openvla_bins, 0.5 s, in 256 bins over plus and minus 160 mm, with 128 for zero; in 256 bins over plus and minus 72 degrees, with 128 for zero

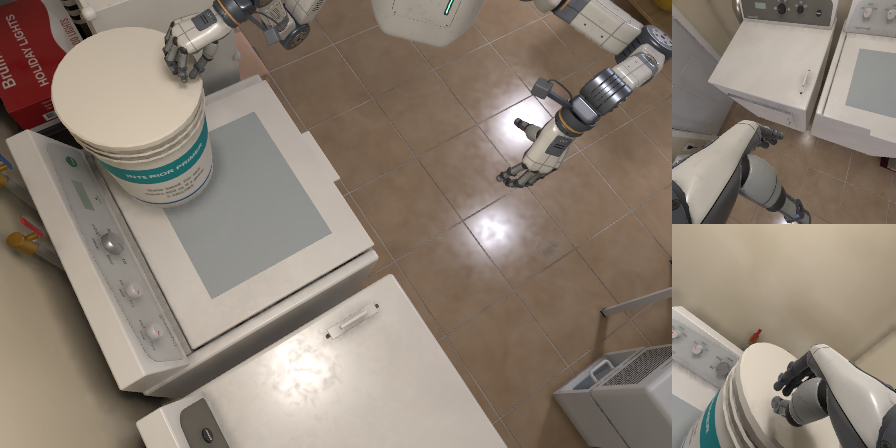R -297 -298 963, -45 50 74, -71 30 -64, 6, tips 15 33 124, 21 53 126, 4 54 125, -12 54 122, -27 59 110. L 359 -150 989, -24 -15 96, 23 -97 -10, 96, tips 15 12 123, 21 -106 124, 4 -106 125, -13 -107 122, -28 -104 102. Camera 2167, 10 -35 -93

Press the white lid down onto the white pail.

118 139 158 129 129 119 0 128 135 128 128 128 128 128 127 128 128 127 128 128 125 128 128 128 128 128 128 128 255 128 128 128 128 128 128 128 128 128 128 128 128 128 128 128
